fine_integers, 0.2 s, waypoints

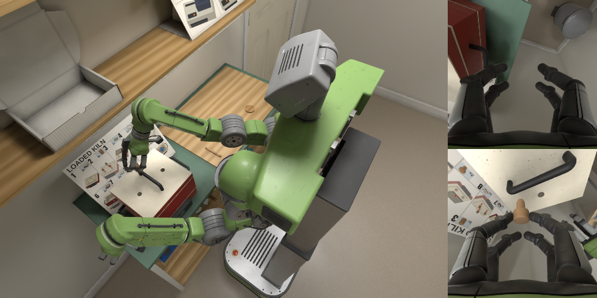R 518 273 305, 18 48 -86, -92 38 2, 23, tips 18 -21 147, 18 18 147, -18 10 144, -18 -9 143. L 390 498 209, 36 11 -93, -30 95 0, 49, tips 19 33 147, 18 -33 146, -18 -32 146, -18 33 147. Base. Camera -68 457 1116, 35 -45 -82, -81 -58 -3
51770,27307,30485,-14796,22281,4315,2253,1841,-2060,14702,1842,1793,14669,-1842,960,14350,-1842,-919,14348,39024,49798,20938,-4252,27270,823,4950,1894,3285,14656,1842,-3265,14646,-1842,-3236,14634,-1842,3297,14659,0,0,0

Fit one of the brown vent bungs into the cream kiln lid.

49779,31038,28221,-15181,21546,4683,824,1841,-1760,14602,1642,1293,14469,-1842,1560,14550,-1842,-1519,14548,39006,49770,20945,-4251,27272,801,4975,1894,3275,14658,1842,-3248,14639,-1842,-3245,14626,-1842,3344,14655,2,9,3
